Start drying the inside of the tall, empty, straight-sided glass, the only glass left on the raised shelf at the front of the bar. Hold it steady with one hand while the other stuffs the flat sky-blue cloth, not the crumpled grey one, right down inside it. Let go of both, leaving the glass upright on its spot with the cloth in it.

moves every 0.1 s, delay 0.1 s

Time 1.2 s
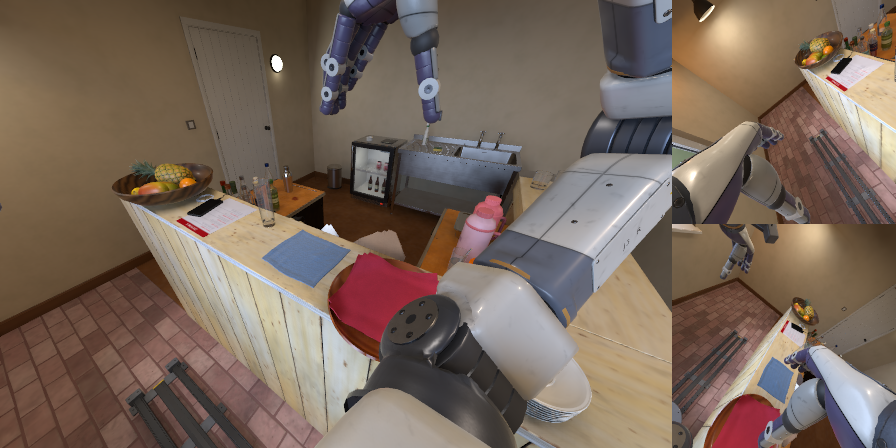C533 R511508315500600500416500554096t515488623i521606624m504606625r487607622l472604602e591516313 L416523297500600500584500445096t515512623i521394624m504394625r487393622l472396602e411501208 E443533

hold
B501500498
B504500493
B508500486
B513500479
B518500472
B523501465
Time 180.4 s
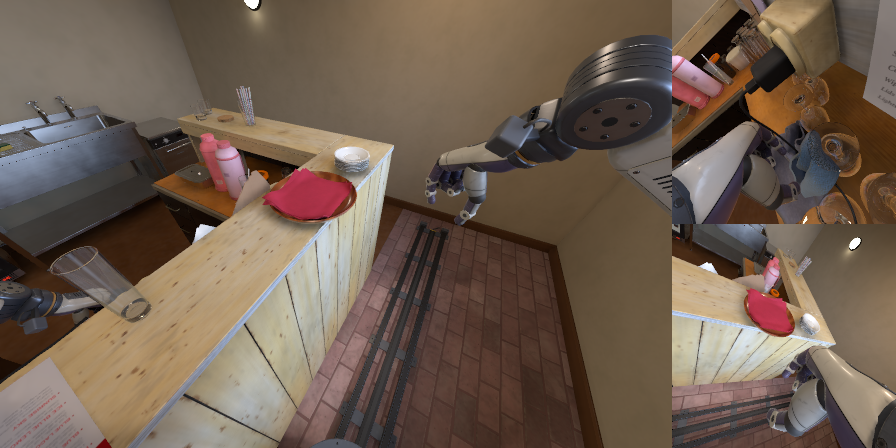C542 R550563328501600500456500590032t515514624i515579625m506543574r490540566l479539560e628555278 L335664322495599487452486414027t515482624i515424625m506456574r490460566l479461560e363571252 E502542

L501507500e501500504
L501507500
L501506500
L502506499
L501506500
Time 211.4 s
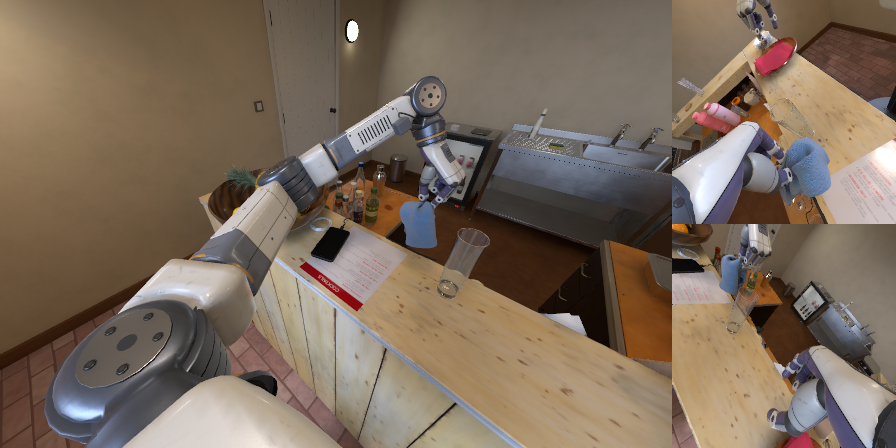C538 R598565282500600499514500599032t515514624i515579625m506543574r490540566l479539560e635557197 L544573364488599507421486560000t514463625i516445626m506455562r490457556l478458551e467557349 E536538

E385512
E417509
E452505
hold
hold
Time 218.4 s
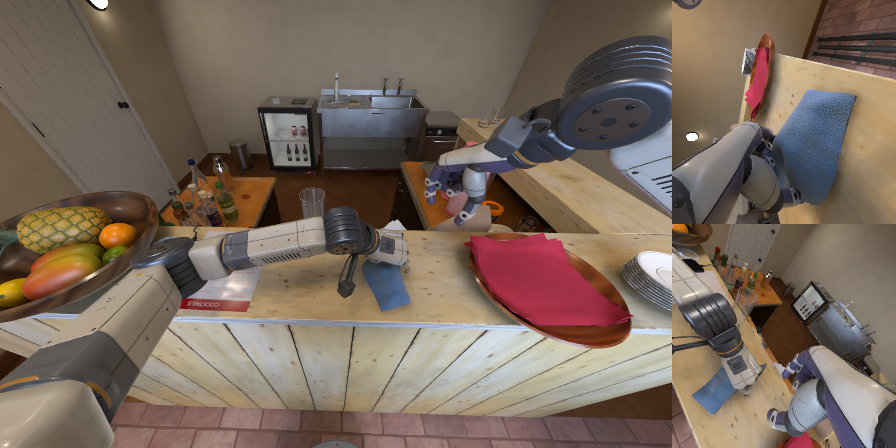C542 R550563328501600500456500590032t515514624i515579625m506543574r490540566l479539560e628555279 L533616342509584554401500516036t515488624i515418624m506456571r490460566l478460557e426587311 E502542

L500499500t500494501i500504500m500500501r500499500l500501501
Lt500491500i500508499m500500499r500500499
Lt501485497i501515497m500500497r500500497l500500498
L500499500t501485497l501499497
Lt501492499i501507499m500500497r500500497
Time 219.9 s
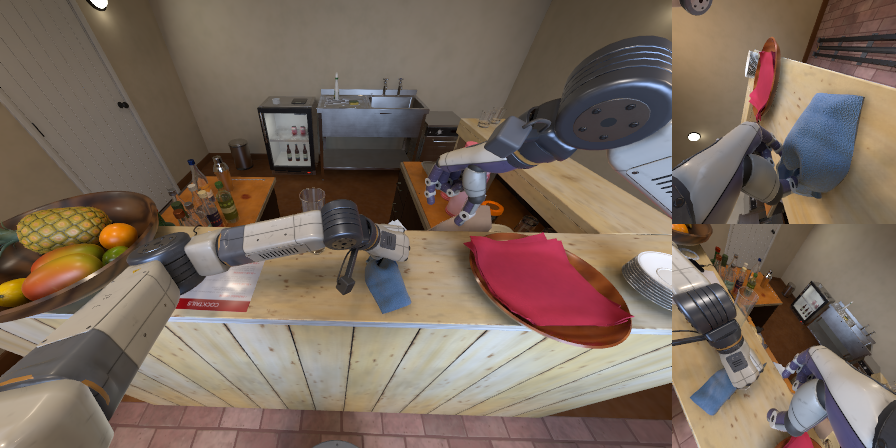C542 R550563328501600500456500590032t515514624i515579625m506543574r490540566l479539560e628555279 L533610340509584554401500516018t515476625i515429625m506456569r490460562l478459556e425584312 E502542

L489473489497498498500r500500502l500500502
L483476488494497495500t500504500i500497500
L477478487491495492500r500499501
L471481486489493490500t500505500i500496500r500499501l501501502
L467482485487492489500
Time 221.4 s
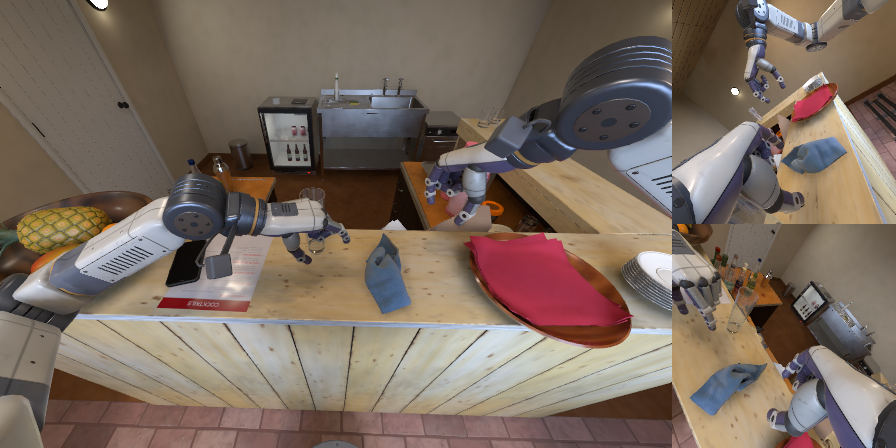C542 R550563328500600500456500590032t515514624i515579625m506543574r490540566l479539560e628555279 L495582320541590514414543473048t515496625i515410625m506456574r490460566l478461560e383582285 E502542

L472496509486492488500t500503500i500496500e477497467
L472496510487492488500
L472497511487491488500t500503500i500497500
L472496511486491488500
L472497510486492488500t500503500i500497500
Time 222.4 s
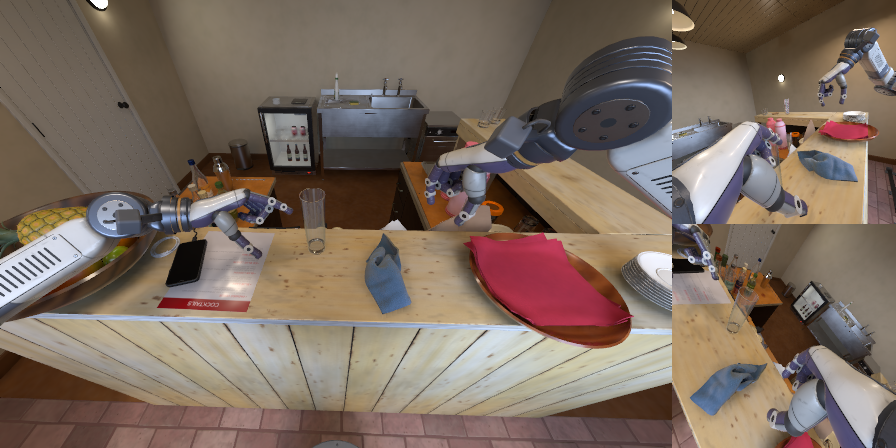C542 R550563328501600500456500590032t515514624i515579625m506543574r490540566l479539560e628555279 L468577328573568493448550431061t515505625i514401625m506456574r490460566l478461560e366576257 E502542

L475498510486491488500t501503500i501498500
L478499512486492488500t500502500
L485501515487492488500t500502499i500498499
L492504517487492488500t500501500
L498506519486492488500t500502499i500498499
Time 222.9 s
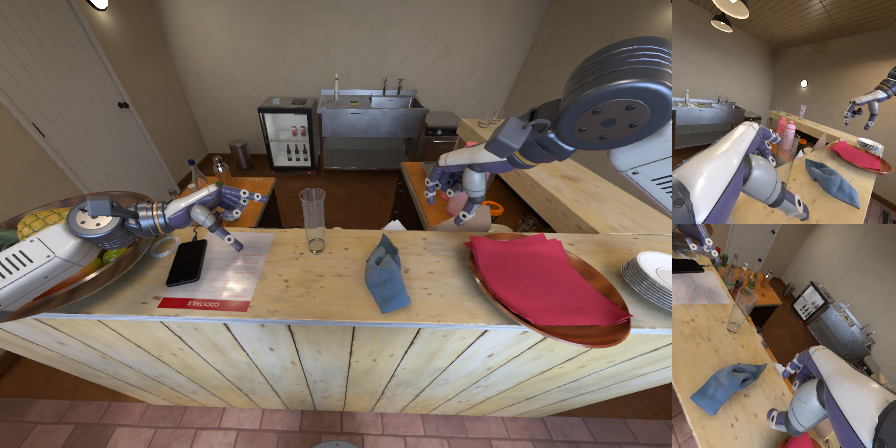C542 R550563328501600500456500590032t515514624i515579625m506543574r490540566l479539560e628555279 L457575333587549491469540414065t515508624i515399625m506456574r490460566l478461560e363574250 E502542

L503507522486491488500
L506507523486491488500t500502500i500495499e505510512
L506508523487491488500e506509513
L506508522487492488500t500502500i500495499
L506508522486492488500
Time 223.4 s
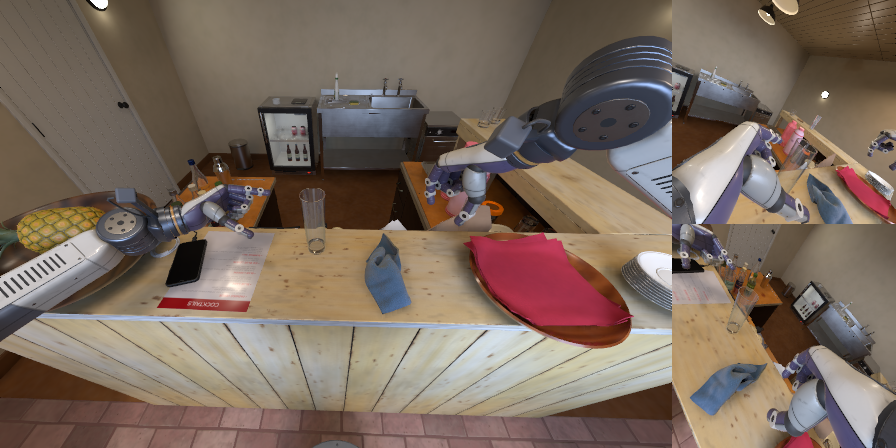C542 R550563328501600500456500590032t515514624i515579625m506543574r490540566l479539560e628555279 L458577344596528496489523403069t515511623i515398625m506456574r490460566l478461560e366579254 E502542

L506508523486491488500t500501500i500498500
L507508522486491488500
L505506517489493490500
L503503509
hold
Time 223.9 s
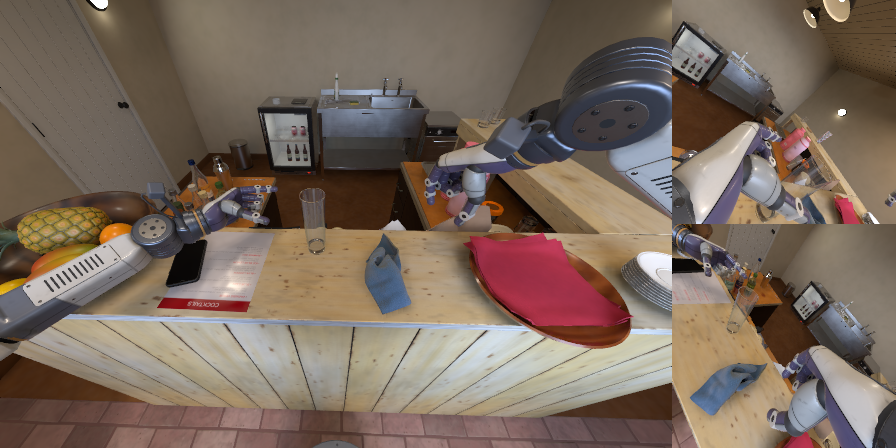C542 R550563328501600500456501590032t515514624i515579625m506543574r490540566l479539560e628555279 L462580355600508505504502400071t515512623i515395624m506456574r490460566l478461560e369583260 E502542

hold
hold
hold
Lm500500501
Li502500500m499500510r500501504l501501501
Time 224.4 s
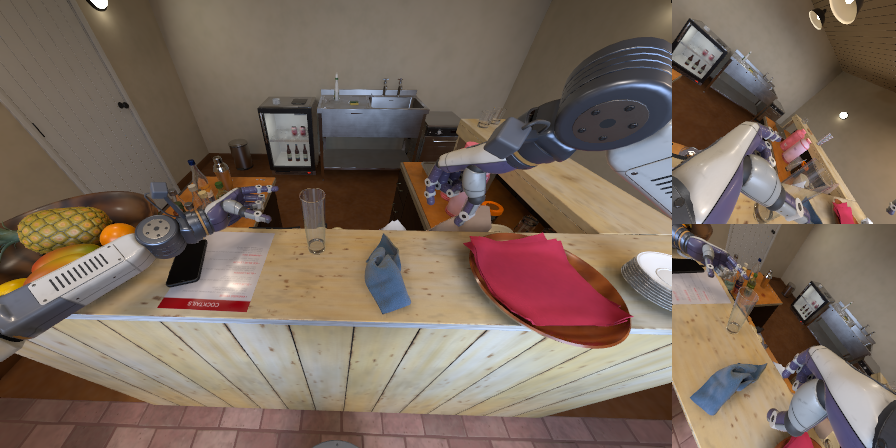C542 R550563328501600500456500590032t515514624i515579625m506543574r490540566l479539560e628555279 L462581355600507506505501400072t515512623i515395624m506456574r490460566l478461560e369583261 E502542

Li504500501m498493530r499499523l502504511
Li505499501m498465546r497476549l500493535
Lm498445539r496450551l495462547
Lm500451520r498438531l491434530
Lm501472504r500455508l493447510
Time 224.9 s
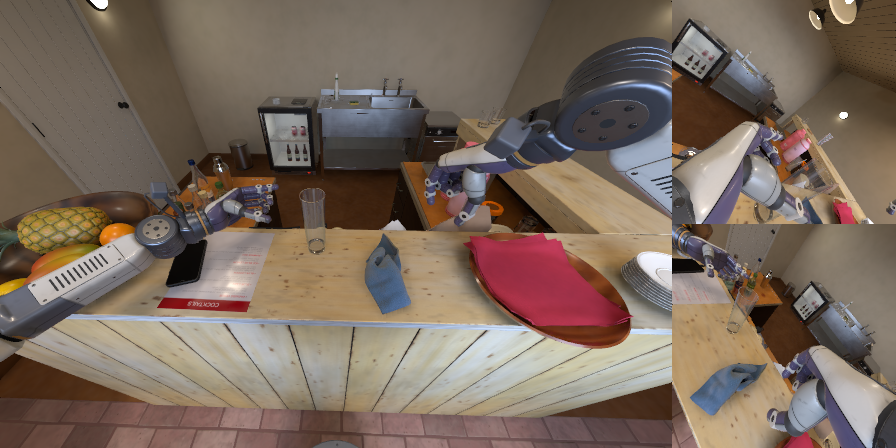C542 R550563328501600500456500590032t515514624i515579625m506543574r490540566l479539560e628555279 L462581355600507505505501400087t515512623i520395624m504427621r488440614l478454596e369583261 E502542

Lm500485500r501482499l498473495
Lr500492498l500490495
R498503502500497500500t501497500i500503500 L505504500t500499501i501500500m500497500r500497499
R495509506500489500500 L516513501l499494497
R492514510500483500500t500495500i500505500 L526521501t500498501i500501501m500501500r500501500l499498499
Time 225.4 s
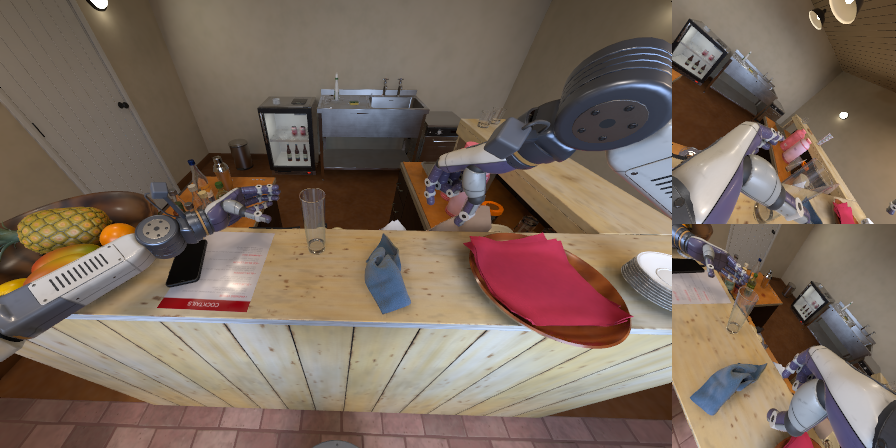C542 R550564328501600500455500589033t515514624i515579625m506543574r490540566l479539560e628555279 L462581355600507506506501400096t515512623i521396625m504394626r487395622l473400604e369583261 E502542

R491517512500480500500i500504500 L530525501499499500500t500498501m500502500
R490517512500480501500t500495500i500506500 L530524501t500496502m499500500r500503500l500502501
R490517511500480501500i500504500 L528520501t500491502i500502501m500502500r500503500
R490517510500480501500t500495500i500505500 L527516500t500495501i500505501m500504500r500505500
R490517510500479500500 L526512501t500497500i500505500r500504500
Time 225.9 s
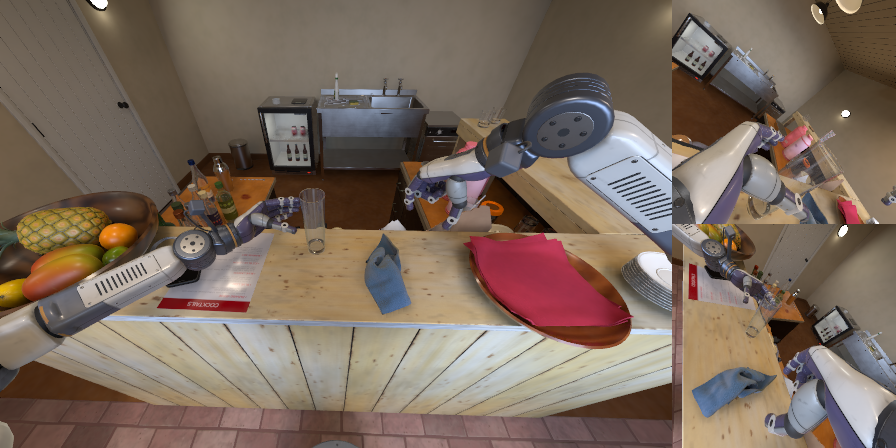C542 R545571333500600500429501571043t515507624i515587625m506543574r490540566l479539560e626561281 L475592356600507506506500400095t515507624i521398625m504396626r487397622l472399604e374588268 E502542

R490517511500479500500t500494500i500505500 L525509501i500504500m500504500r500505500l500505502
R490517512500480500500 L525507502i500502500m500504500r500504500
R490517511500480501500t500494500i500505500 L524506502i500504500m500504500r500505500l500499500
R491517510500480500500i500504500 L524505502t500501500m500505500r500505500l501504502
R491517510501480500500t500495500i500505500 L520504501t500505499m500505500r500505500l501515503
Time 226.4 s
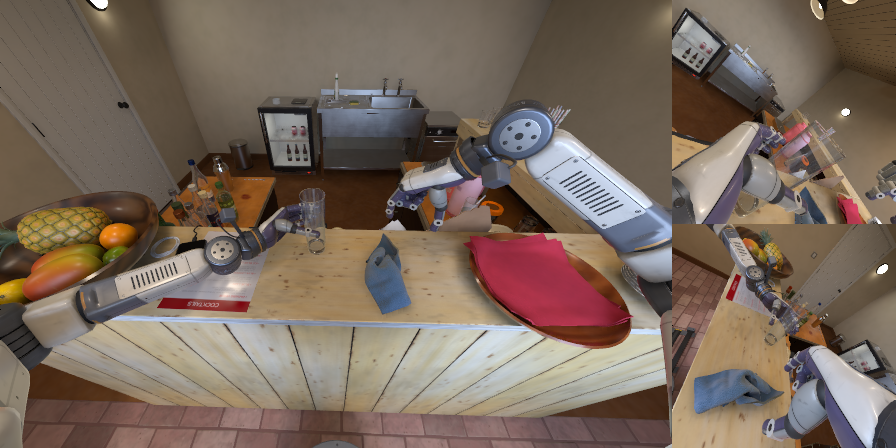C542 R540580338500600500409500542053t515500624i515593625m506543574r490540566l479539560e621567286 L488596356600507506506500400084t515503625i521405626m504403625r488405622l472403606e379587278 E502542

R490517511501480500500i500504500 L512502500i500503500m500505500r500505500l500501501
R490519511500481501500t500496500i500504500 Li500503500m500505500r500505500l500502501
R491521509500483500500 Lt500501500i500504500m500505500r500505500l500507500
R493524508500485500500t500497500i500502500 Li500503500m500505500r500505500l501507502
R494526506500487500500 Li500503500m500505500r500505500l500505500
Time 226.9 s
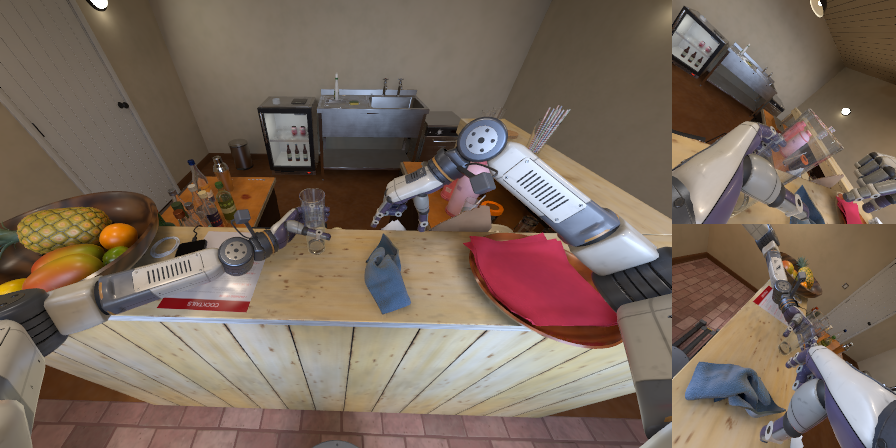C542 R536589343500600500401500511064t515494624i515601625m506543574r490540566l479539560e614573292 L493597357600507507507500400083t515508624i521410626m504410625r488412622l472411609e382586282 E502542

R495528505500489500500t500498500i500502500e492510504 Li500503500m500505500r500505500l500503500
R496529505500490500500e493509503 Li500504500m500505500r500505500l500504500
R497528504500492500500 Lm500505500r500505500l500504500
R497526503500494500500 Li500504500m500505500r500505500l500503500
R498523502 Li500504500m500505500r500505500l500504500
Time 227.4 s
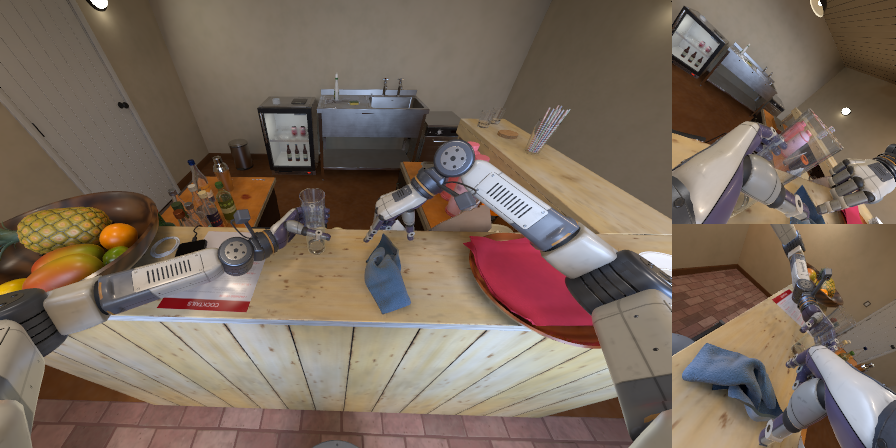C542 R533602346500600500400500492067t515491624i515601625m506543574r490540566l479539560e609578295 L493597357600507507507500400077t515508624i521415626m504418626r488420622l473419610e381585282 E502542

R499519501500498500500 Li500504500m500505500r500505500l500504500
R500518500 Li500504500m500505500r500505500l500504500
R500517500 Li500505500m500505500r500505500l500504500
R500518500 Li500505500m500505500r500505500l500504500
R500517500 Li500506500m500506500r500505500l500504500
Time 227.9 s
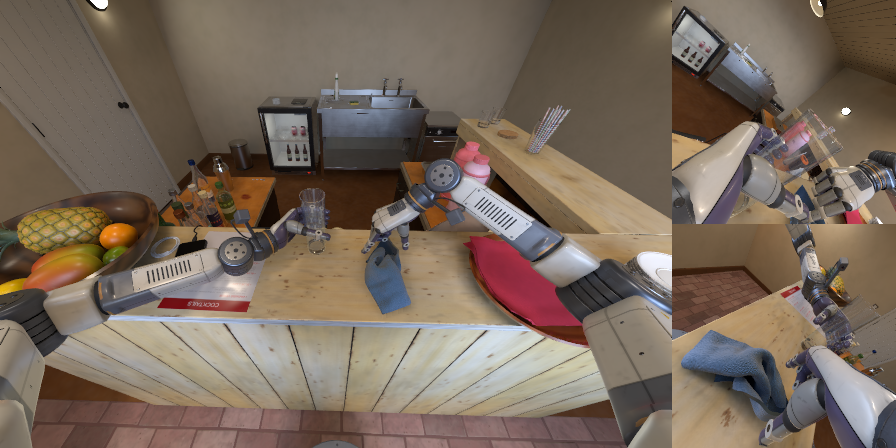C542 R533612346500600499401500488066t515491624i515601625m506543574r490540566l479539560e608582294 L493597357600507507507500400070t515508624i521421626m504426626r488428622l473425609e381586282 E502542

R500514500 Li500506500m500506500r500505500l500501500
Li500506500m500506500r500505500l500499500
R500502500 Li500506500m500506500r500505500
Li500506500m500506500r500505500
Li500506500m500506500r500505500
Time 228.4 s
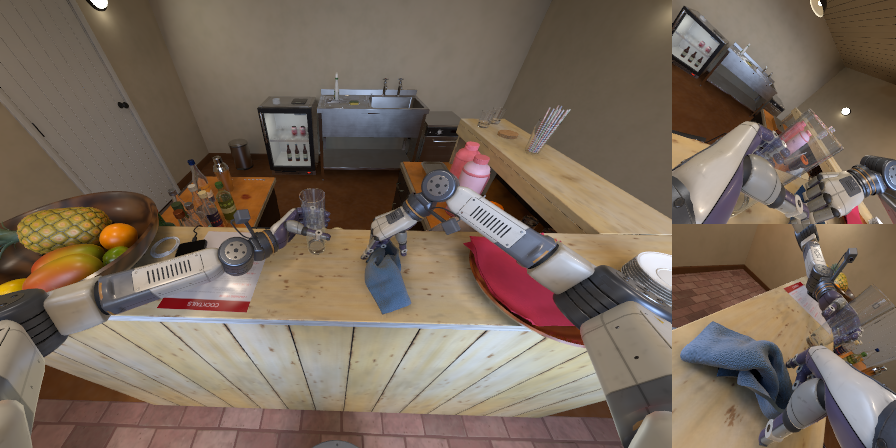C542 R533617347500600500401500489066t515491624i515601625m506543574r490540566l479539560e608585293 L493597357600507506507500400060t515508624i521431626m504435626r488436622l472426610e382586282 E502542

Li500507500m500506500r500501500
Li500507500m500506500r500499500
Li500502500m500506500
L499500500m500506500
Lt500499500i500501499m500503499r500501500
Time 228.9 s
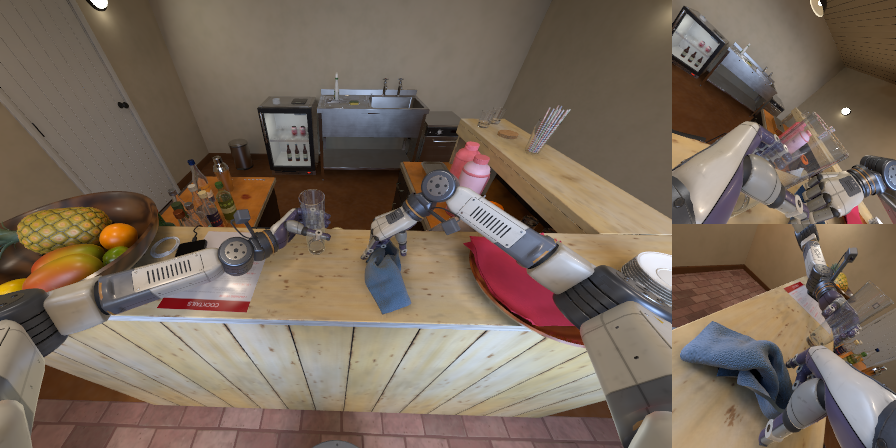C542 R533617347500600500401500489066t515491624i515601625m506543574r490540566l479539560e608585293 L493597357600507506506500400052t515508624i521439626m504444626r488437622l472426609e382586282 E502542

Lt500494502i500506499m500500499
Lt500487502i500509497m500501498r500502499
Lt500480503i500511497m500503498r500503499
Lt500481502i500511496l500501500
L500500500t500487501i499511496
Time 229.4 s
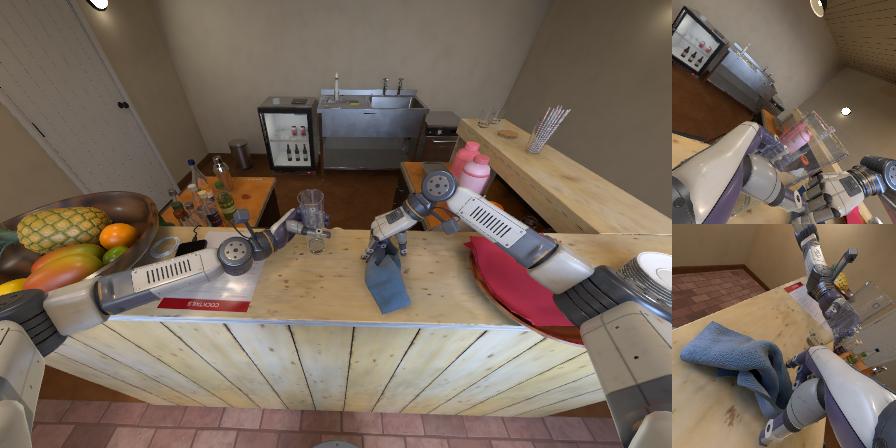C542 R533617347500600500401500489066t515491624i515601625m506543574r490540566l479539560e608585293 L493597357600507507507500400039t515499626i521442625m504448624r488439621l472426609e381586282 E502542

R500501500 Li499512496m500503499r500502500
R500502500 Li499512496
Lt499492501r500502499
R500502500
Rt500505500i500497500 Li500510497
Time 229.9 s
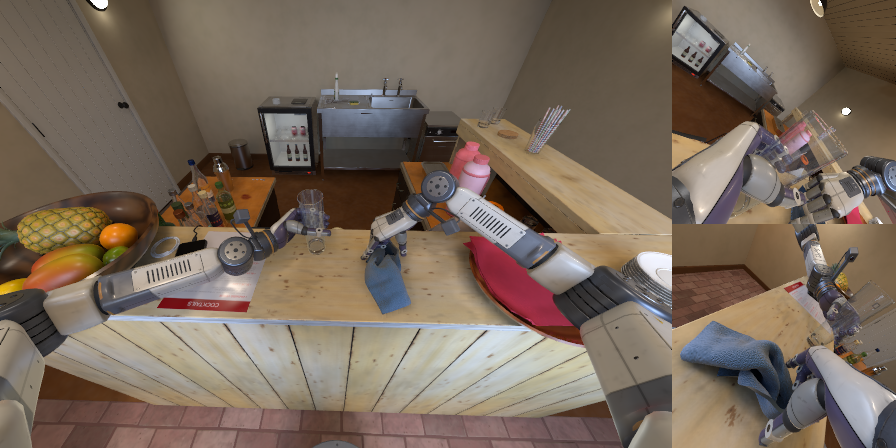C542 R533618346500600500401500489066t515491624i515601625m506543574r490540566l479539560e608585293 L493597357600507507507500400034t516495626i521443624m504449624r488441621l472427610e381586282 E502542

Rt500506500i500496500
Rt500505500 Lt500489501m500501499r500500501
Rt500505500
Rt500506500
Rt500506500i500504498 Lr500503499
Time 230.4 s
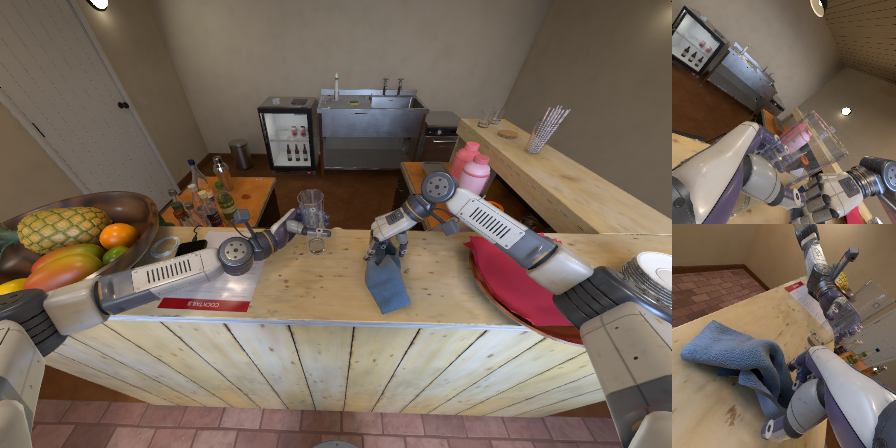C542 R533618347500600500401500489056t515497624i515593627m506543574r490540566l479539560e608585293 L493597357600507507507500400035t515496626i521443625m504449624r487441622l472427610e381586282 E502542

Rt500506500i500509498
Rt500506500
R500501500t500505500
Rt500505500
R500502500t500505500
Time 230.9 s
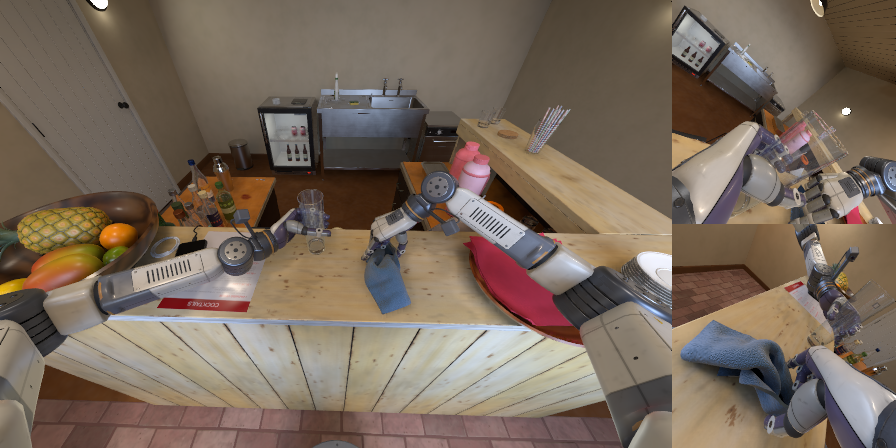C542 R533618347500600500401500489050t515507624i515600625m506543574r490540566l479539560e608585293 L493597357600507507507500400035t515496626i521443625m504449623r487442621l472427610e381585282 E502542

Rt500505500
Rt500504500
Rt500504500
hold
Rt500503500
